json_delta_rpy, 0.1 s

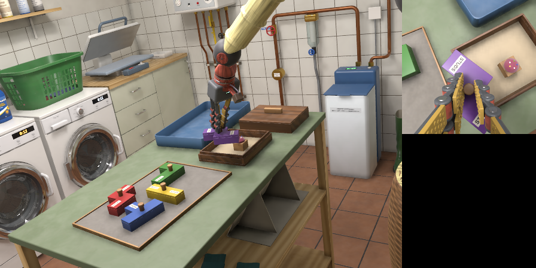R 768 2 156, 40 -12 -91, -27 -96 0, 16. Camera -151 946 629, 69 -64 -35, -72 -68 -17

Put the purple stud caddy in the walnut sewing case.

{"arm": {"position": {"x": -0.1, "y": -4.6, "z": -0.7}, "rotation": {"roll": 0.1, "pitch": 0.1, "yaw": -4.0}, "grip": 0.00}}
